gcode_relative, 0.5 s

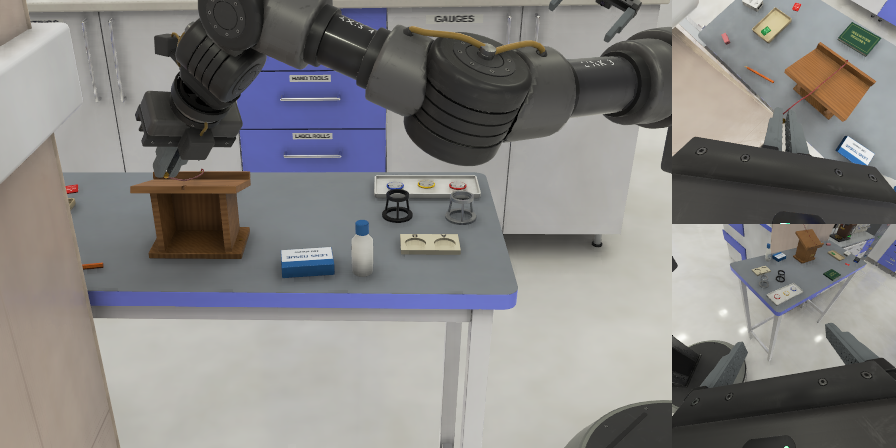R 451 -103 233, 5 85 -53, 92 17 36, 110. L 497 763 192, 62 7 -78, -19 -95 -23, 6. Camera -315 1193 580, 66 -58 -47, -67 -74 -2

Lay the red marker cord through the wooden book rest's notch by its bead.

T2 G91 G1 X-4.3 Y4.9 Z-74.6 A0.6 B1.0 C-2.4 S0.0
